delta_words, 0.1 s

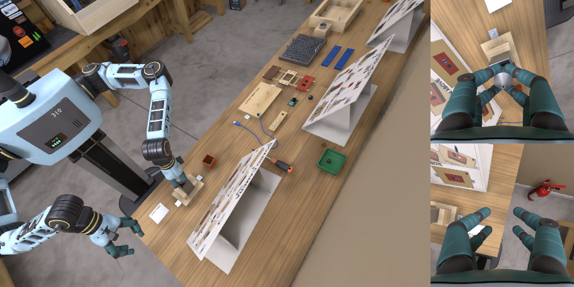R -388 668 114, 37 91 -17, -42 0 -91, 36, tips 19 -26 131, 19 26 131, -19 26 131, -19 -26 131. L -274 729 341, 0 100 0, -49 0 87, 3, tips 19 11 130, 19 -8 130, -19 -6 129, -19 9 130. Base. Camera 861, -15 82 55, 98 18 0

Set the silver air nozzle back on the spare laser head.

R right 0 open 1t500500499i500500499m500500500r500499500 L down 1 cw 9 close 3t498491496i506517491m506514493r506484493 B500500500
